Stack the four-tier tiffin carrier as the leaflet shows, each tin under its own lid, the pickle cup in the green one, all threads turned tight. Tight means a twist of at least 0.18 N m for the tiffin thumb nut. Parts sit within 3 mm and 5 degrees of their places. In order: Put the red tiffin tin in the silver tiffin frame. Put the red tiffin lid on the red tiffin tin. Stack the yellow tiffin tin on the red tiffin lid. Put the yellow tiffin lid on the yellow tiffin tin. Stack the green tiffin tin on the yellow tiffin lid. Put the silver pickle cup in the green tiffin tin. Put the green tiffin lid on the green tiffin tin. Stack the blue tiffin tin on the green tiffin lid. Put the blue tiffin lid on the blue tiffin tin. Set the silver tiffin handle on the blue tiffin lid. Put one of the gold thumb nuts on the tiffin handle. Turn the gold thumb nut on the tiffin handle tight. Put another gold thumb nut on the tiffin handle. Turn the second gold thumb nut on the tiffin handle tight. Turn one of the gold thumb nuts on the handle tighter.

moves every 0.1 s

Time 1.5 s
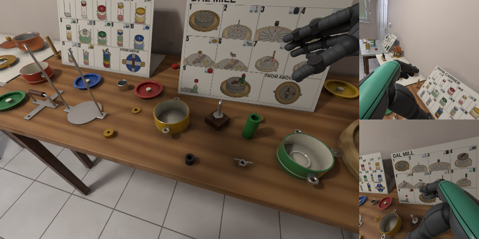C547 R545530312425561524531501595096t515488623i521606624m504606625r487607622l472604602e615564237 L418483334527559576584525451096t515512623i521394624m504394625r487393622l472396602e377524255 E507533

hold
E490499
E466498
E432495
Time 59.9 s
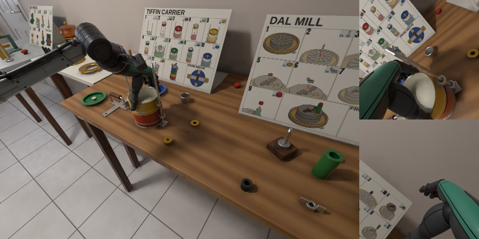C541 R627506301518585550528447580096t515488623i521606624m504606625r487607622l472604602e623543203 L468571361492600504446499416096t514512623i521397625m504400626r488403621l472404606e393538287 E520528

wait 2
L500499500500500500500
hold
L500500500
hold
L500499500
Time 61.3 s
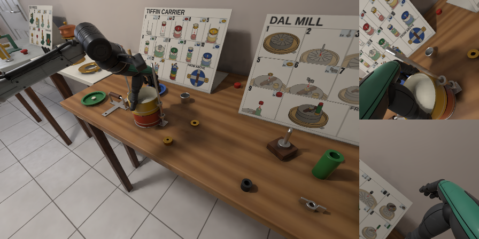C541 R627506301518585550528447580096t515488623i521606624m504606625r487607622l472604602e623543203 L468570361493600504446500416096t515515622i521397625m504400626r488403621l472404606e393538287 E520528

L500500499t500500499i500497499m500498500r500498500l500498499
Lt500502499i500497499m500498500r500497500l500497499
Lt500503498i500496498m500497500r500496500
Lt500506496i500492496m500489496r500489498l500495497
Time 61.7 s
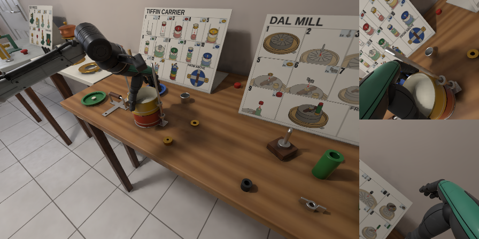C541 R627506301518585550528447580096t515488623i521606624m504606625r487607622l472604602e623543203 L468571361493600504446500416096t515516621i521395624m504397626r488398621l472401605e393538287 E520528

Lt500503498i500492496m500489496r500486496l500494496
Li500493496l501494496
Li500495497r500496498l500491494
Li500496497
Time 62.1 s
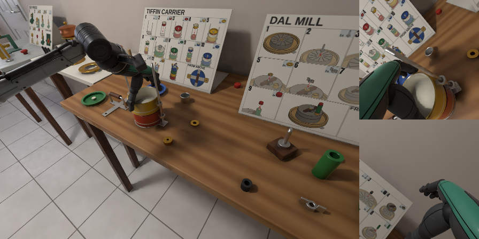C541 R627506301518585550528447580096t515488623i521606624m504606625r487607622l472604602e623543203 L468571361493600504446500416096t515519619i521391623m504387622r488386618l472391599e393538287 E520528

Li500496497
Li500496497
Li500496497
L500498500i501496497
L499497500i501496497
L499492499499500500500i500496497
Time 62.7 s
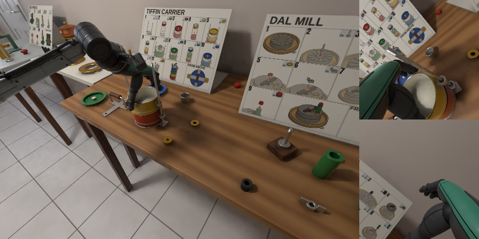C541 R627506301518585550528447580096t515488623i521606624m504606625r487607622l472604602e623543203 L468570361493600504446500416096t515519619i521391623m504387622r488387618l472389597e393538287 E520528

L499486499i500496497
L500482500i500496497
L501483500i500496497
L501488500i500496497
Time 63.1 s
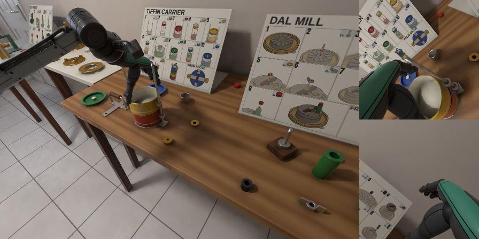C541 R627506301518585550528447580096t515488623i521606624m504606625r487607622l472604602e623543203 L468564360493600504446499416096t515519619i521391623m504387622r488387618l472389597e394537288 E520528

hold
Li501496497
Li501496497
hold
Li500496497
Li500496497 E498502
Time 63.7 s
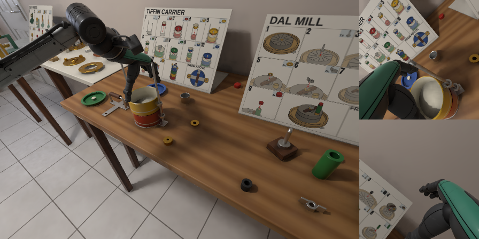C541 R627506301518585550528447580096t515488623i521606624m504606625r487607622l472604602e623543203 L468562361493600504446499416096t515519619i521391623m504387622r488387618l472389597e394537288 E520528

Li500496497 E480515
Li500496497 E453534
Li500496497 E429550
Li500496497 E425552
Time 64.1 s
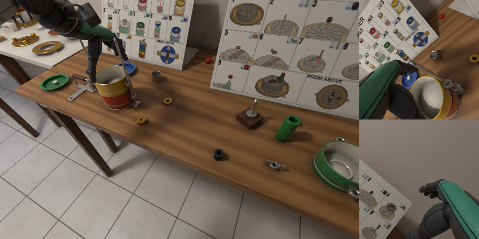C550 R610503325508585553512447584096t515488623i521606624m504606625r487607622l472604602e625539229 L442559354492600502463499407096t515519619i521391623m504387622r488387618l472389597e384533269 E509536

E444539
hold
hold
hold
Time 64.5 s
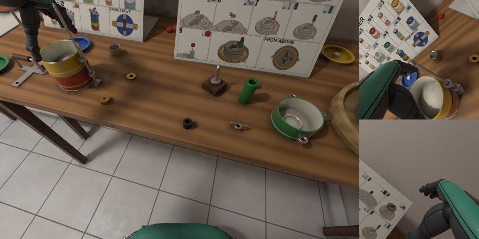C556 R595501342500585553500447585096t515488623i521606624m504606625r487607622l472604602e623537248 L425557346492600501477499403096t515519619i521391623m504387622r488387618l472389597e379531254 E500542

hold
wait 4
Ri501500500m501500500r500484501l500495502
Ri502500500r500456492l502471507
Ri502500500m502500500r502439465l506443491
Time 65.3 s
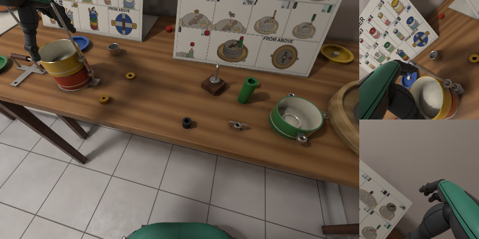C556 R595500342500585553500447585096t515488623i522605624m505606625r487585622l472593607e623537249 L424557346492600501477499403096t515519619i521391623m504387622r488387618l472389597e379531253 E500542

Rr503455448l507443463
Rl504470455
Rl500494469
Rl500500491
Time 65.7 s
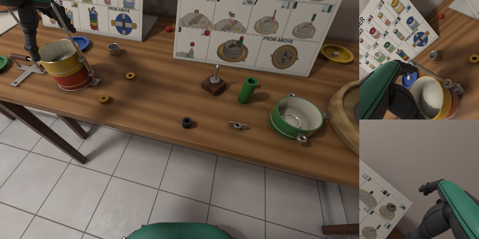C556 R595500342500585553500447585096t515488623i523606624m506606625r490540570l478539564e623537249 L424557346492600501477499403096t515519619i521391623m504387622r488387618l472389597e379531253 E500542

Rr500500496l501500496
R499499500
R496499501500498503500r500500498
R490499503501496506500r500500499e500500500
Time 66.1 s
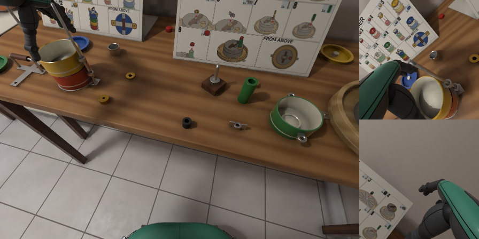C556 R594500342498585553500447585096t515488623i523606624m506606625r490540567l479539560e623537249 L424557346492600501477499403096t515519619i521391623m504387622r488387618l472389597e379531253 E500542

R484498504501495510500e501499499
R479497504501493514500e501499498
R475494505501491519500e500500500
R471491505501490523500e500499500
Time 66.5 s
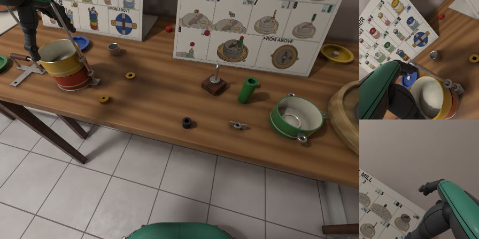C556 R584499344476581553502446584096t515488623i523606624m506606625r490540566l479539560e623537249 L424557346492600501477499403096t515519619i521391623m504387622r488387618l472389597e379531253 E500542

R467488503501489527500e500500500
R466484502500488532500e500499500
R468479501498487537500e500499500
R472472499496487541500e500499500
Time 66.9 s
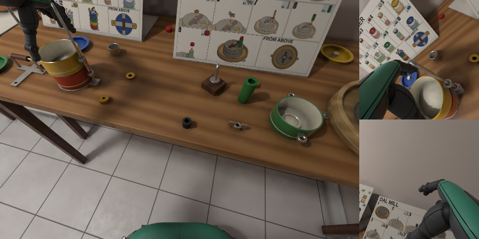C556 R568492345434561545512450586096t515488623i523606624m506606625r490540566l479539560e623536249 L424557346492600501477499403096t515519619i521391623m504387622r488387618l472389597e379531253 E500542

R479465499494487546500e500499500
R488460500492488550500e500498501
R501458503490488554500e500499501
R515457507488489557500e501499498
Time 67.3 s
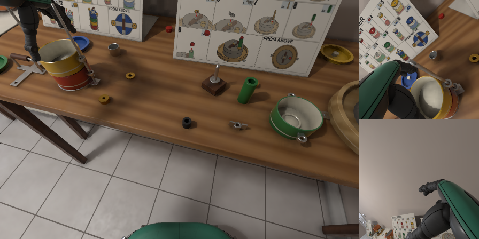C556 R562473345403503525523473594096t515488623i523606624m506606625r490540566l479539560e623536250 L424557346492600501477499403096t515519619i521391623m504387622r488387618l472389597e379531253 E500542

R530459512485490560500e500500500
R545466518484491562500e500499500
R559477525483493564500e500499500
R571491530482495565500
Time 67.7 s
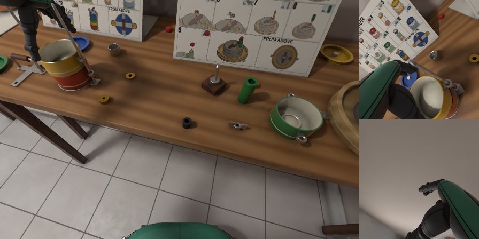C556 R581456352433429522515516598096t515488623i523606624m506606625r490540566l479539560e623535250 L424557346492600501477499403096t515519619i521391623m504387622r488387618l472389597e379531253 E500542

R578506532481495567500
R581516531482494570500
R578521525485492573500
R570527520489490574500
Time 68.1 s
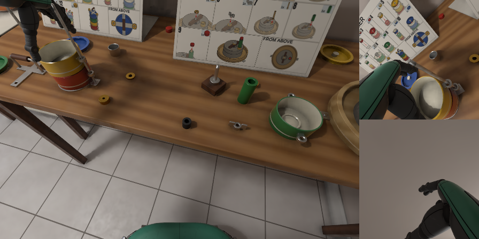C556 R618460365520411541474535590096t515488623i523606624m506606625r490540566l479539560e623534251 L424557346492600501477499403096t515519619i521391623m504387622r488387618l472389597e379531253 E500542

R560535517492490574500e497497508
R548542515494492573500e498493506
R535546512495494571500e498492505
R521547508495496567500e498493505
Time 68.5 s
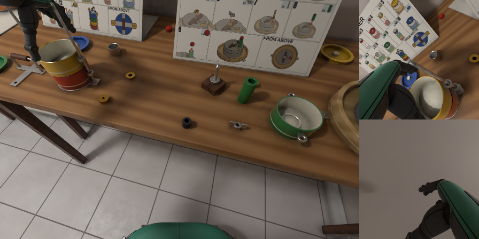C556 R642480372581476554443495582096t515488623i523606624m506606625r490540566l479539560e622531253 L424557346492600501477499403096t515519619i521391623m504387622r488387618l472389597e379531253 E500542

R510545505495498562500e498493505
R500542503495500558500e498493504
R493537500495501554500e498494504
R488531498495502549500e498495504
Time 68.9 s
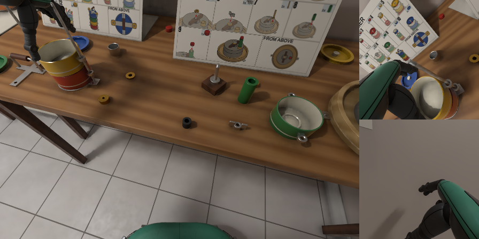C556 R643502374568549554465457583096t515488623i523606624m506606625r490540566l479539560e621529255 L424557346492600501477499403096t515519619i521391623m504387622r488387618l472389597e379531253 E500542

R485525496494503543500e498495504
R484520495494503537500e499494503
R484515495494503532500e499495501
R486511495495502527500e499496502
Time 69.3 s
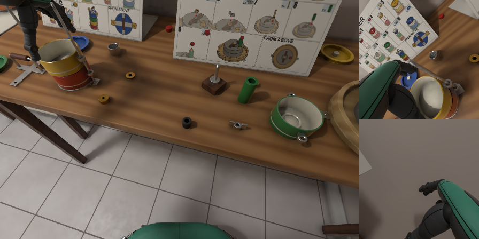C556 R635512372532582547495452588096t515488623i523606624m506606625r490540566l479539560e620526256 L424557346492600501477499403096t515519619i521391623m504387622r488387618l472389597e379531253 E500542

R488508496496502521500e499497503
R491504497496502515500
R493502498497501509500
R497501499499500504500
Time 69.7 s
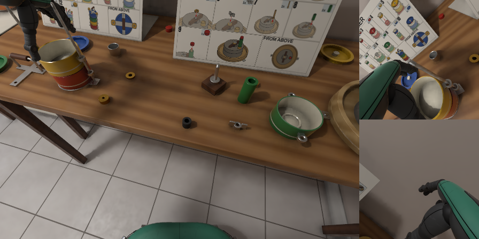C556 R629515371512590541508458590096t515488623i523606624m506606625r490540566l479539560e620525257 L424557346492600501477499403096t515519619i521391623m504387622r488387618l472389597e379531253 E500542

R499500499
hold
R500499499500500500500
hold
hold
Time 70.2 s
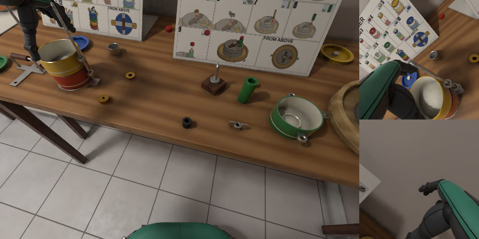C556 R629515370511590541508458590096t515488623i523606624m506606625r490540566l479539560e620526257 L424557346492600501477499403096t515519619i521391623m504387622r488387618l472389597e379531253 E500542

R501513500496500500500t500503501i500494501m500497500 L500487500
R501527501492500501500t500508501i500489501m500492500 L500474500
R500540502488500501500t500512501i500486501m500488500 L501462500
R500547502486499501500t500512500i501488500m500488500 L501456500501500500500
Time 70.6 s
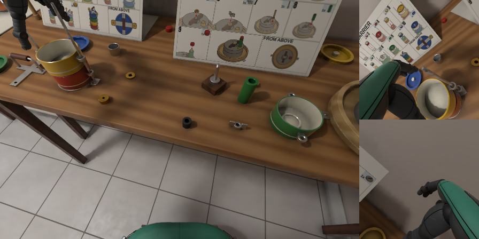C556 R629525371510594532509467594085t515496624i523594626m506598625r490540566l479539560e619527258 L424547346492600501477499403096t515519619i521391623m504387622r488387618l472389597e380529256 E500542

R500551502487499501500t500511500i501489500m500488500 L500456500505499499500
R500551501489500501500t500512500i500489500m500488500 L500462499510499497500
R500551500t500514500i500489500m500488500e502510496 L500463497513499496500e494492488
R500550499498500500500t500512500i500488500m500488500e505511489 L500461497515500495500
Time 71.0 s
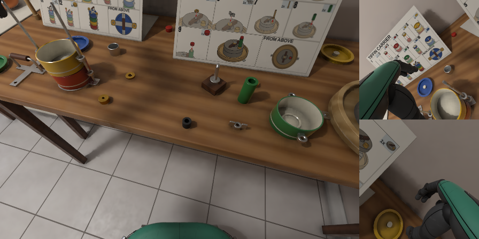C556 R629548371508598517508483598054t515512624i524579626m506582625r490540566l479539560e618532259 L425530346495599513479512403096t515519619i521391623m504387622r488387618l472389597e379526255 E500542

R501548498t500510500i500490500m500488500e505512489 L500458498516500494500
R500546499t500509500m500495500e504512491 L501456498517499494500
R500536500t500502500m500495500 L501454499517499494500
R499525500t500503500m500496500 L501455499516499494500
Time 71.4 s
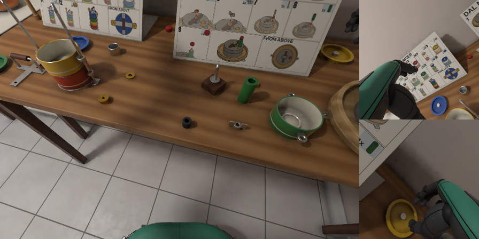C556 R629567370509598516508483598033t515522624i524569626m506572625r490540566l479539560e620536256 L425511346503593537482537409096t515519619i521391623m504387622r488387618l472389597e377524251 E500542

R499512500t500502499i500498499m500498499 L500459498515499495500
Rt501510498i499494499m500496499r500501498l500501498 L500464498513500496500
Rt500501500i500499500m500499500r500501500l500501500 L500472499510500497500
Rt500505499i500498499m500496499r500500499l500500499 L500482500507500497500
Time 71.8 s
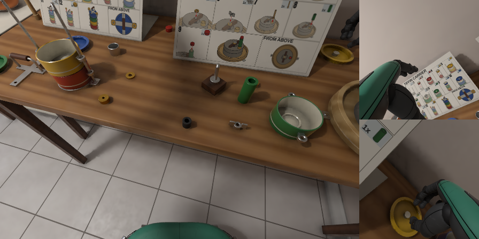C556 R629570371509598517508483598023t516528623i523565625m506568625r490540565l479540559e620537255 L426495346508584554485555418096t515519619i521391623m504387622r488387618l472389597e377523250 E500542

Rt499497501i500503501m500501501r500500501l500500501 L500491500
hold
Ri500503501l500500501
hold
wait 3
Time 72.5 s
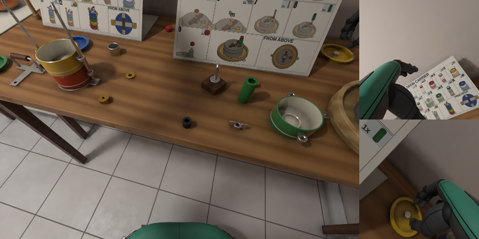C556 R629570371509598517508483598028t515525624i523569626m506568626r490540566l479539560e620537255 L426493346510582556486557419096t515519619i521391623m504387622r488387618l472389597e377523250 E500542

L500501500
hold
hold
hold
R502506503496500501500
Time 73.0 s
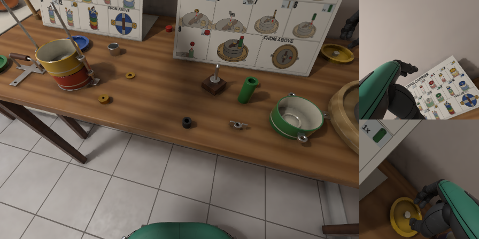C556 R629570371509598517508483598028t515525624i523569626m506568626r490540566l479539560e620537255 L426493346510582556486557419096t515519619i521391623m504387622r488387618l472389597e377523250 E500542

R504513506491500501500
R503517508489499501500
R503517508489499500500
R502516505493500500500
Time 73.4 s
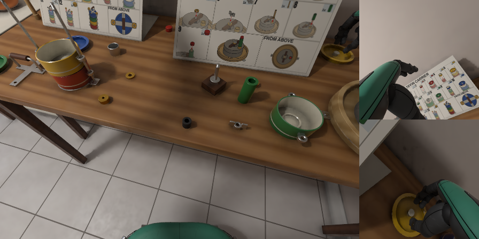C556 R631577373507600502508497600028t515525624i523569626m506568626r490540566l479539560e614538265 L426493346510582556486557419096t515519619i521391623m504387622r488387618l472389597e377523250 E500542

R501515501 L500499499
R501512500
R500508500
R499504500
